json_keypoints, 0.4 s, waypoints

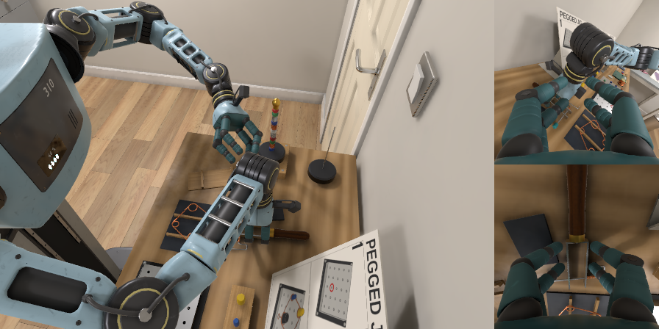R 492 -25 21, 5 0 -100, -12 -99 -1, 38, tips 18 -27 130, 19 27 131, -19 27 131, -19 -27 131. L 452 68 194, 29 -93 -23, -84 -36 40, 24, tips 18 20 131, 19 -20 131, -19 -20 131, -19 20 131. Base. Camera 457 -400 699, 1 65 -76, 100 0 1
{"right": {"points": [486.4, -25.3, 140.9, 495.7, 3.3, 21.2, 488.7, -53.9, 20.8], "thumb": [18.2, -27.0, 130.5], "index": [18.6, 26.9, 130.9], "middle": [-18.6, 27.0, 130.9], "ring": [-18.6, -26.6, 130.6]}, "left": {"points": [417.0, 179.8, 221.8, 433.6, 60.3, 203.3, 470.8, 76.5, 185.4], "thumb": [18.5, 20.2, 131.5], "index": [18.6, -20.3, 131.1], "middle": [-18.6, -20.0, 130.6], "ring": [-18.6, 19.5, 130.6]}, "base": [0.0, 0.0, 0.000]}

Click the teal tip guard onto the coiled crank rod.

{"right": {"points": [486.3, -25.3, 189.9, 495.7, 3.6, 70.2, 488.6, -54.0, 69.9], "thumb": [18.2, -27.1, 130.5], "index": [18.6, 27.1, 130.9], "middle": [-18.6, 27.2, 130.9], "ring": [-18.6, -27.6, 130.6]}, "left": {"points": [416.7, 179.7, 221.8, 433.2, 60.3, 203.3, 470.5, 76.4, 185.4], "index": [18.6, -20.3, 131.0], "middle": [-18.6, -20.1, 130.3], "ring": [-18.6, 19.6, 130.3]}, "base": [-0.1, 0.1, 0.000]}
